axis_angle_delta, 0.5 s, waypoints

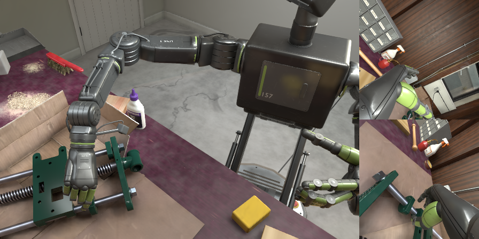R 603 -397 69, 28 -21 -94, 72 69 6, 24, tips 15 20 124, 15 75 126, 6 43 74, -10 40 66, -21 39 59. L 499 78 351, 16 -97 16, -99 -14 8, 96, tips 15 12 123, 21 -106 124, 4 -106 125, -13 -107 122, -28 -104 102. Camera 903 20 760, -67 -31 -68, -42 91 0

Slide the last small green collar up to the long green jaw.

right position: 0.9 -0.7 -3.0; rotation: -0.36 -0.93 -0.04 0.1; gripper: 0.7; thumb: 0.1 0.9 -0.1; index: 0.1 -1.1 -0.2; middle: 0.0 0.0 -0.1; ring: 0.0 0.0 -0.1; little: 0.0 0.0 -0.1
left position: 0.0 0.0 0.0; rotation: 0.04 -0.47 -0.88 0.1
